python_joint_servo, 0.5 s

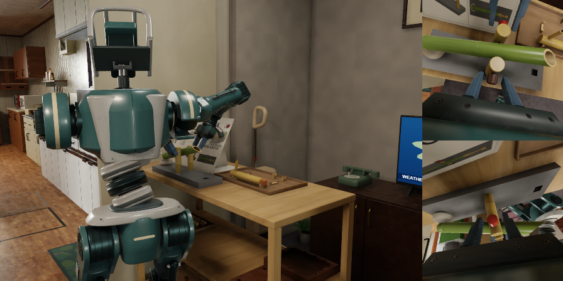R joints -50 114 26 79 -33 83 -111, 407 -406 130, -19 58 -79, -97 -23 6, 42. L joints 89 -15 -94 76 -95 55 -164, 377 -276 127, 7 -52 -85, -98 -22 5, 40. Torso joints 353. Base. Camera -1180 229 433, 90 -41 -15, -41 -91 -1
right.servo_j([-0.879, 1.990, 0.457, 1.374, -0.568, 1.451, -1.943])
right.gripper.move(0.042)
left.servo_j([1.559, -0.256, -1.636, 1.325, -1.661, 0.967, -2.868])
left.gripper.move(0.040)
torso.move(0.353)
base.move(0.000, 0.000, 0.000)

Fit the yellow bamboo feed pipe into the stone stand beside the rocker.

right.servo_j([-0.841, 2.007, 0.457, 1.278, -0.567, 1.554, -1.951])
right.gripper.move(0.046)
left.servo_j([1.625, -0.177, -1.588, 1.448, -1.633, 1.014, -2.823])
